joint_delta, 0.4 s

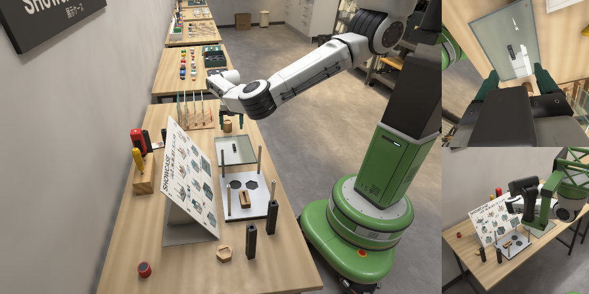R joints 7 65 98 87 -65 -82 -160, 581 -392 137, -1 0 -100, 88 -47 -1, 78. Torso joints 588. Base. Camera 1045 494 768, -33 -73 -60, -90 44 -4

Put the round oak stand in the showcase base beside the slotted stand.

R675487446324496532519500 T498 B500500500
